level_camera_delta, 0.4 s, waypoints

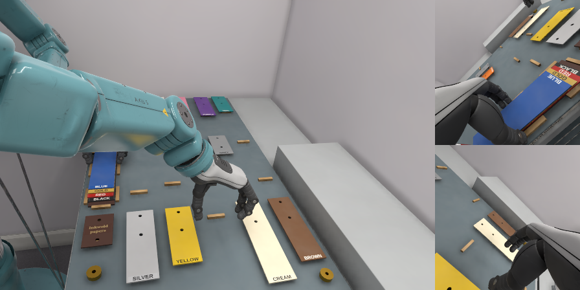R 45 408 424, 0 100 0, 97 0 24, 64, tips 15 7 125, 21 87 126, 4 87 125. L -245 478 661, -1 100 0, -97 -1 -23, 59, tips 16 -8 125, 22 -82 126, 4 -83 126. Base. Camera 512, 5 52 85, 99 -10 0

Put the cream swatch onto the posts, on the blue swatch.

R500500500500500500501t500500500i500500500m500499500 L509445514500500500506t499502500i500495499m500496500
